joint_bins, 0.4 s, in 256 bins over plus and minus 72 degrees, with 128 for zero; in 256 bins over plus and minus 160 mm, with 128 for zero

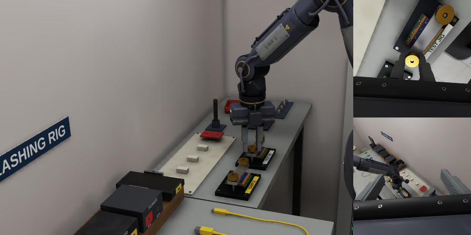R joints 40 -28 33 77 49 83 130, 326 -115 583, 59 70 -41, 77 -64 1, 110. L joints -11 24 -6 114 -25 47 141, 406 190 54, 0 0 -100, -89 -46 0, 25. Torso joints 424. Camera 69 1429 619, 38 -86 -35, -92 -39 -5

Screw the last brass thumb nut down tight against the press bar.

128 128 128 128 128 128 128 255 140 128 143 128 121 130 76 39 128
